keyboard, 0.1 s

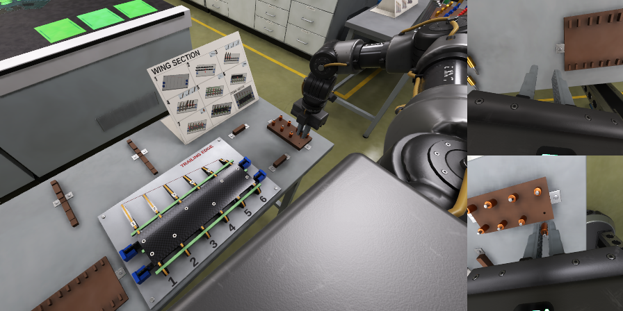R 250 600 567, 0 100 1, 67 1 -74, 11. L -551 546 -109, 0 100 0, 93 0 38, 26. Base. Camera 1520, 0 79 61, 100 0 0

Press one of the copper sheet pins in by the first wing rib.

R> a17 r4 s14 x11
